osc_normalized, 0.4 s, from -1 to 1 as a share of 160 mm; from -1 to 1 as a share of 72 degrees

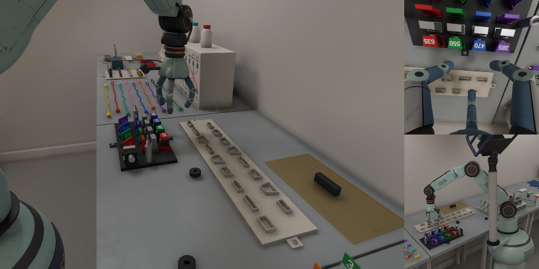R 387 385 108, -5 0 -100, 44 90 -2, 76, tips 0 -46 147, 40 23 146, -40 23 146. Base. Camera 186 -399 393, 32 84 -43, 94 -35 3

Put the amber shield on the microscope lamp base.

[0.335, -0.486, 0.000, 0.002, -0.005, 0.067, -0.09, 0.000, 0.000, 0.000, 0.000, 0.000, 0.000, 0.000, 0.000, 0.000, 0.000, 0.000, 0.000]
